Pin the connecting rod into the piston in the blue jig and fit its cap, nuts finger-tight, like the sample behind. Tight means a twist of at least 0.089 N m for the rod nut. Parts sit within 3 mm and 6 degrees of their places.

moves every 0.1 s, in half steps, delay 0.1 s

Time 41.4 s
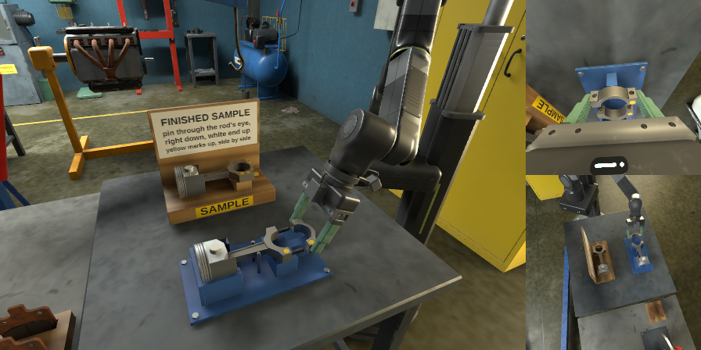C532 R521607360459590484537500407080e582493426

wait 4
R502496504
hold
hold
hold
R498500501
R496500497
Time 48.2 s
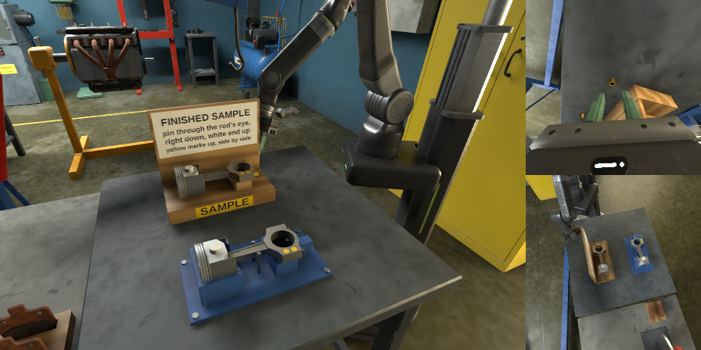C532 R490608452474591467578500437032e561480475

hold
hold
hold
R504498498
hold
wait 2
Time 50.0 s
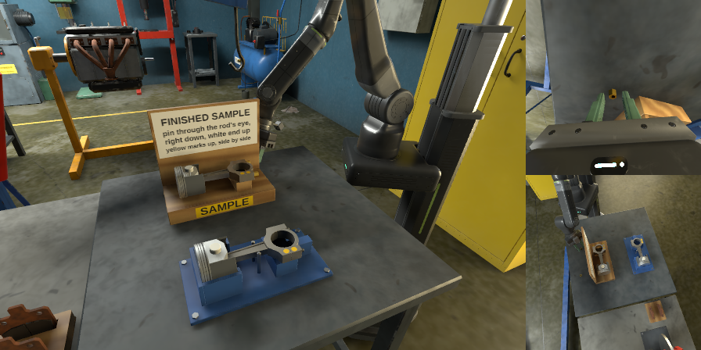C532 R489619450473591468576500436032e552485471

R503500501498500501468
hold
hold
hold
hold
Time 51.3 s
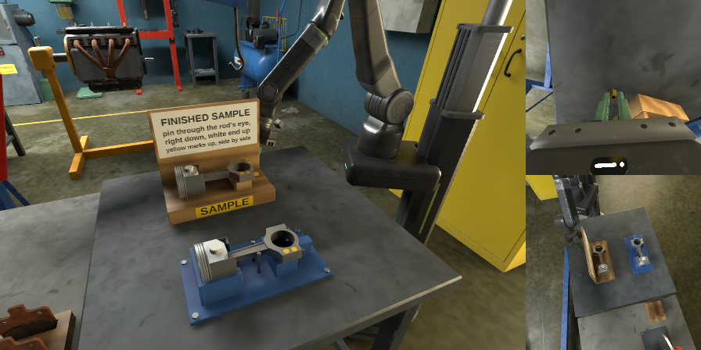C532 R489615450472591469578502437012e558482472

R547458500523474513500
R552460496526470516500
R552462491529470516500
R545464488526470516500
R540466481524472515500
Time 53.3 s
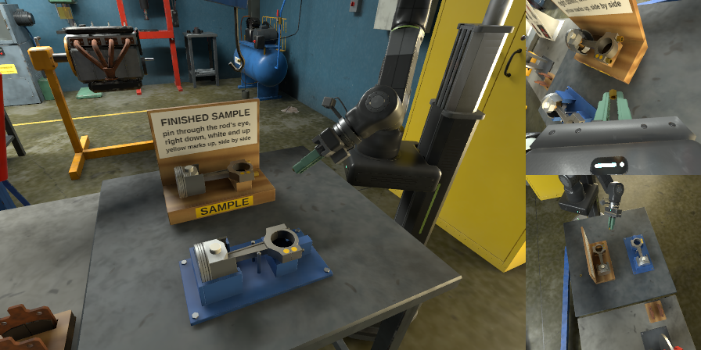C532 R521593398426567503540540583012e588482442

R514518418536458522500
R512520419533458521500
R512520419533458521500
R513520421535460520500
R513522421535460520500
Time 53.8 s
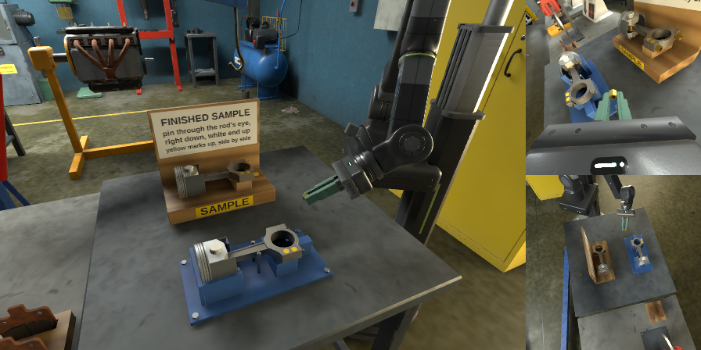C532 R525599375415551492497511599012e588493424

R512524424533460519500
R509524427530462518500
R501522441525470514500
R491520457516480510500
R484518474507488505500
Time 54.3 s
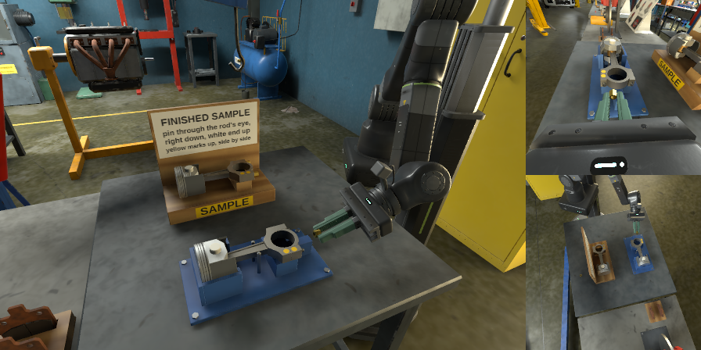C532 R527605356412542477466480592012e586503413

R482514487
R487508496
R491502500
hold
hold
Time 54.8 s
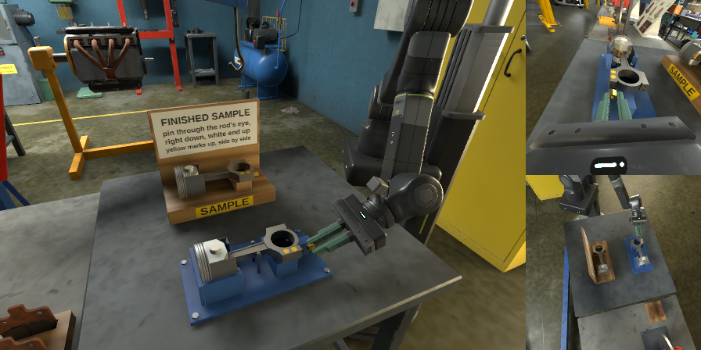C532 R523608353412541475463478590012e583506412

hold
hold
hold
R499498503
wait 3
R496500500
R493500499
R493500499
R495500498502500499500
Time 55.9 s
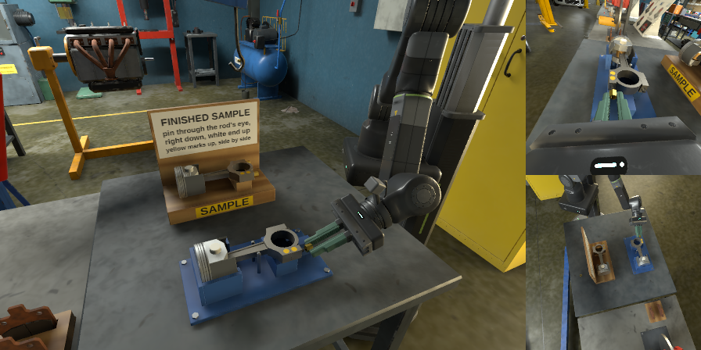C532 R522608352412541475464478590012e582506412

R495500498
R496498500
R496498500
R496498500495500498500
R496500497477500490500
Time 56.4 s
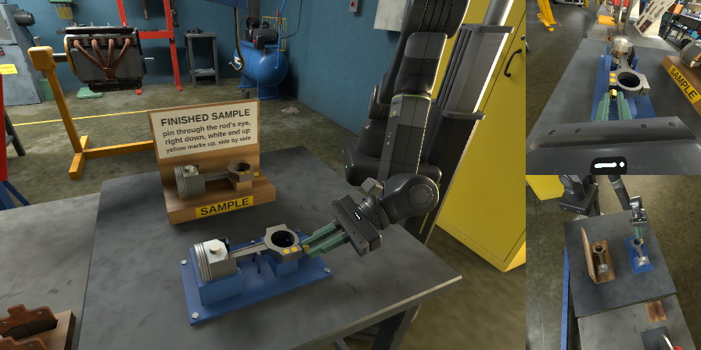C532 R521608352412542475464478590012e582506412

R498498496458500484500
R498498496449502479500
R498498496446502479500
R497498499444500480500
R497498499444500480500
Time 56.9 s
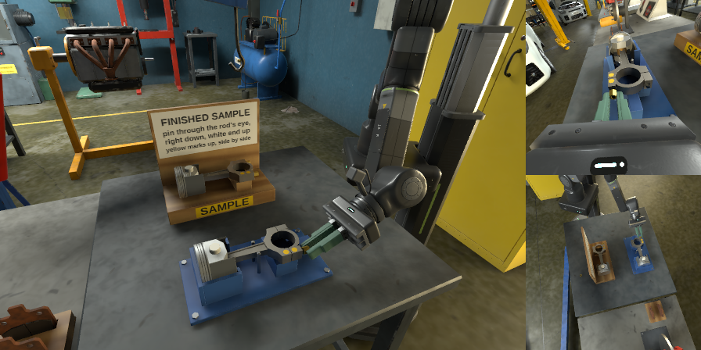C532 R521609350419542458465522591012e575503417

R497498499446502479500
R499498498450502481500
R501498502469500489500
R505498504489500497500
hold
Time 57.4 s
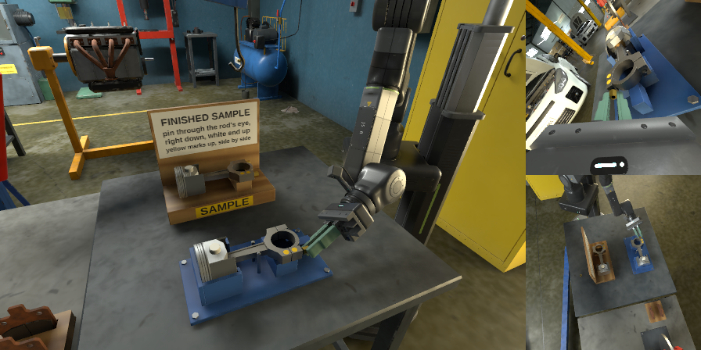C532 R521608350425534444471560575012e569504419

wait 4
R504498503
hold
hold
hold
R504498503503500501510
R504500503512500505507
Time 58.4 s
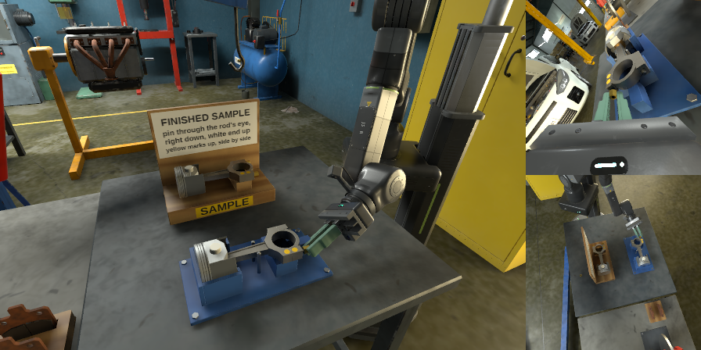C532 R522608350425534444471559575012e569504419

R502500504541502517500
R500500504569502529500
R501498506582500536500
R499500507587500536500
R497500508590500539500
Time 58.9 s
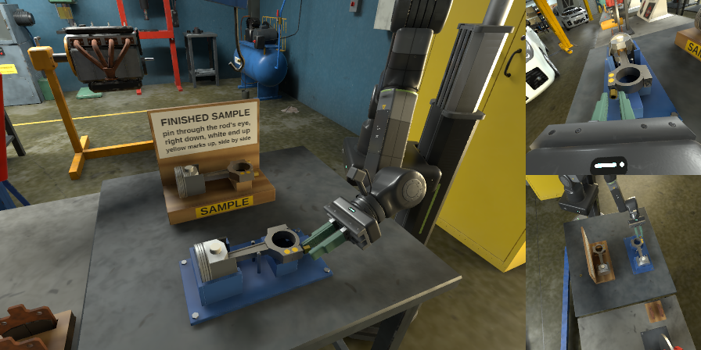C532 R522609351415540467463498593019e580505413

R497498508596500542500
R499496507604500543500
R499494507606500544500
R499494507596500540490
R500496504552500522500
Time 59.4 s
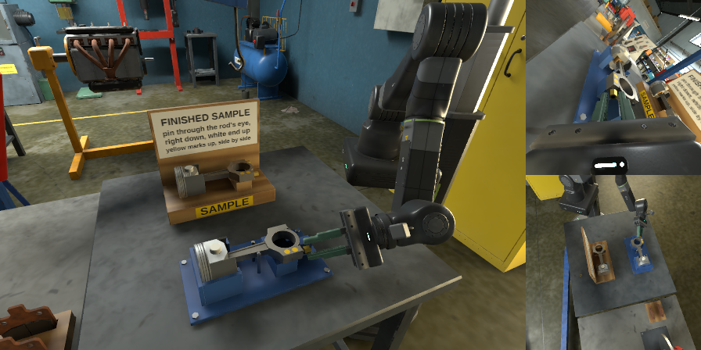C532 R521608352402520497481414547019e587519401

R499498503501500502500
R500498500447500480500
R500502500410500466500
R501502497396500460500
R501500497396500460500
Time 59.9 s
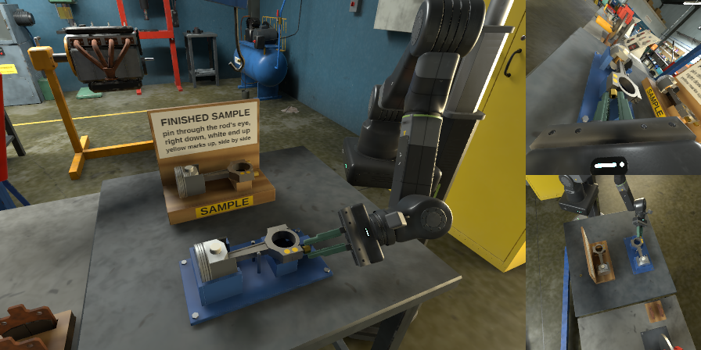C532 R521608352407533483468453582014e584511407

R501500497401500461500
R501498497406500463500
R501498497409500464500
R501496497410500466500
R501496497421500469510
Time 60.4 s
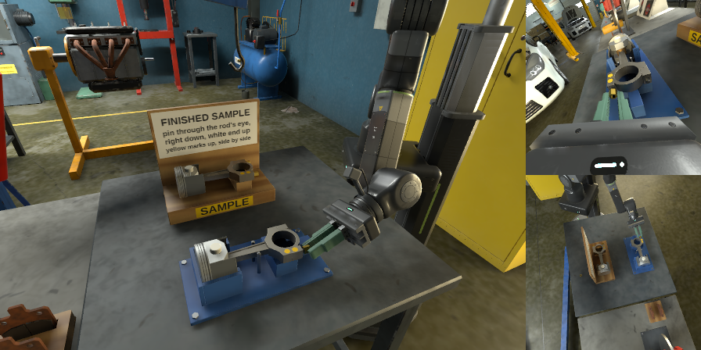C532 R522608351420534451468545583014e573505416

R500498500458500484506
R499498503504500503500
R499498503549500520500
R498500505579500531500
R498500505590500534500
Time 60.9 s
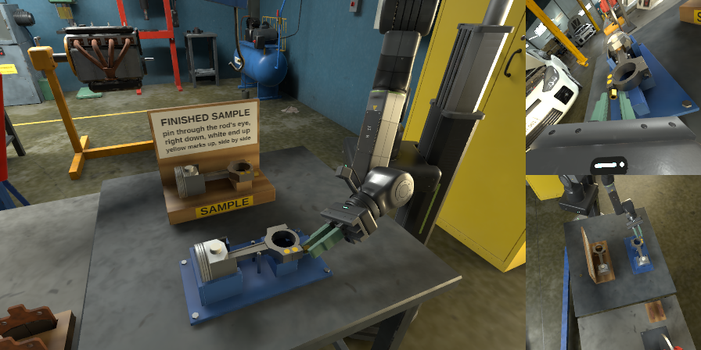C532 R521608351418536456465530589020e575505416

R501500506591500536500
R501498506594500537500
R499498507599502539500
R499498507603502541500
R499496507605500542500
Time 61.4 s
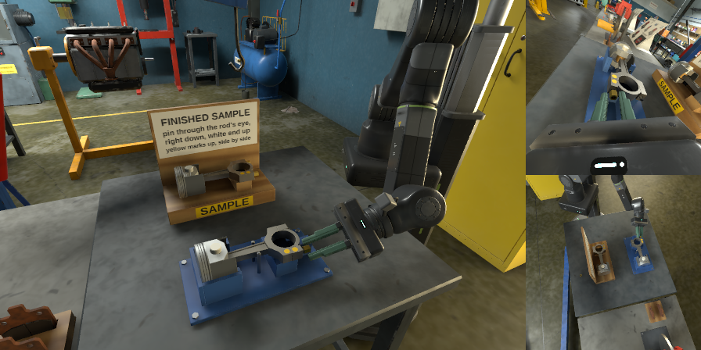C532 R521608352405530488471438573020e585513405

R499494507591500536489
hold
R501500502489500497500
R500502500438500476500
R499502498406500463500
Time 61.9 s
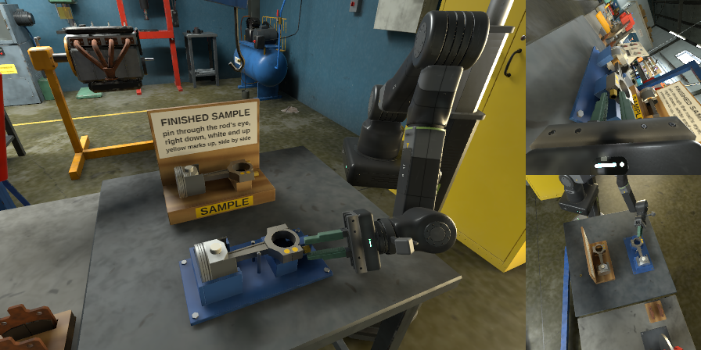C532 R521608352403524493477423560012e586516403

R499502498396500460500
R501502497397500459500
R501500497403500461500
R501500497406500463500
R500498496409500464500
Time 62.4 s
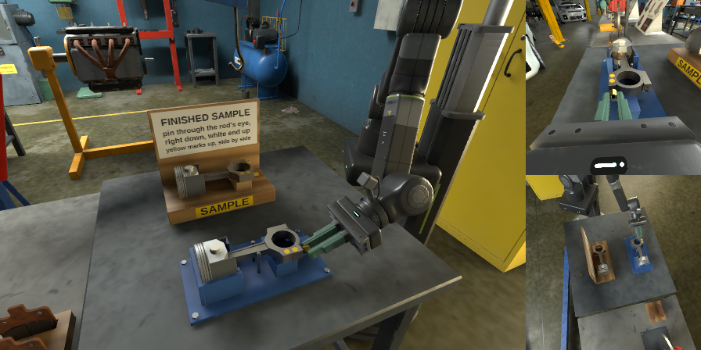C532 R522608351415537461464514592012e577505414

R501498497409500464500
R501498497429500472510
R500498500468500487507
R499500503513500504500
R497500504557500522500
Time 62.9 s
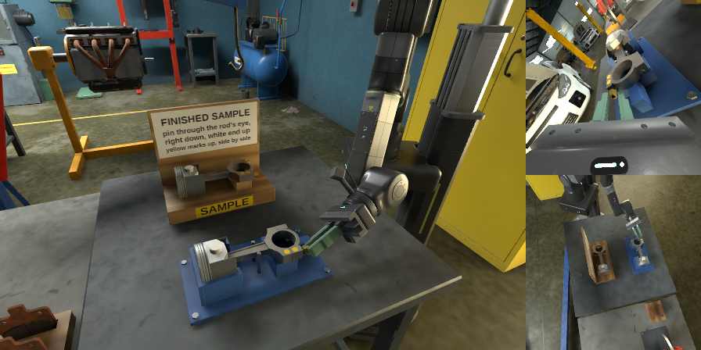C532 R522608351421531447470556577022e571506417

R500500504582500532500
R501500506590500534500
R499498507591500536500
R499498507595500539500
R499498507600502540500
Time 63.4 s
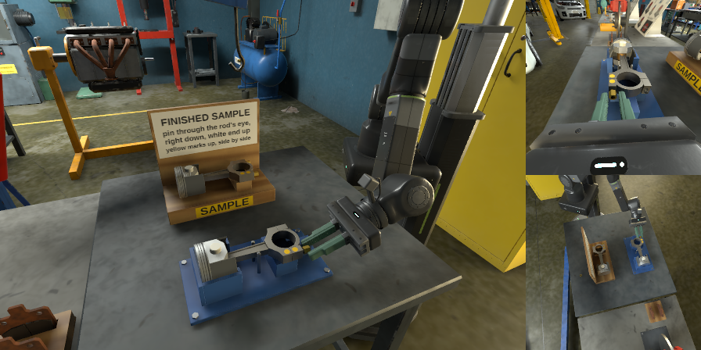C532 R521608352410536476465471589019e582508410

R499496507604502540500
R501496506608500543500
R500496504583500533490
hold
R499498503478502493500
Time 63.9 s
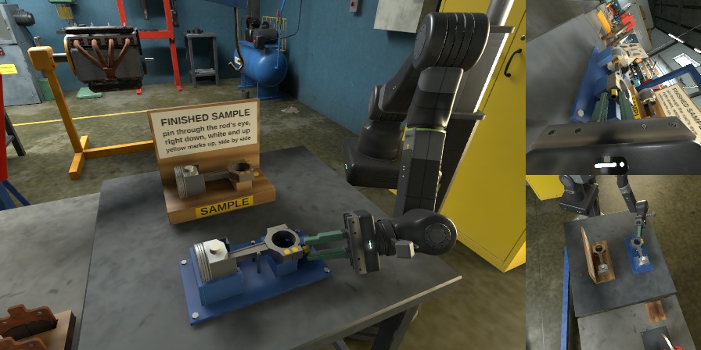C532 R521608352402517498483410541019e587520400

R501502502427500473500
R500502500401500461500
R501502497396500460500
R501500497398500461495
R501498497404500462500
